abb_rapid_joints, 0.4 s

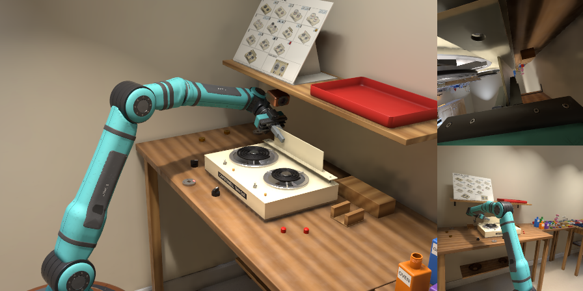R joints 6 24 82 -64 95 110, 815 -285 129, -30 -87 -40, 95 -33 0, 3. Base. Camera -628 -1350 826, 67 64 -38, 69 -72 -1
MoveAbsJ [6.3,23.7,81.7,-64.1,94.9,109.6], vmax, fine, tool0;
g_MoveTo 2.8;
Set_base [0.0,0.0,0.0];

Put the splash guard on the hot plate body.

MoveAbsJ [6.3,23.8,82.4,-64.6,94.8,110.3], vmax, fine, tool0;
g_MoveTo 0.3;
Set_base [0.0,-0.1,0.0];
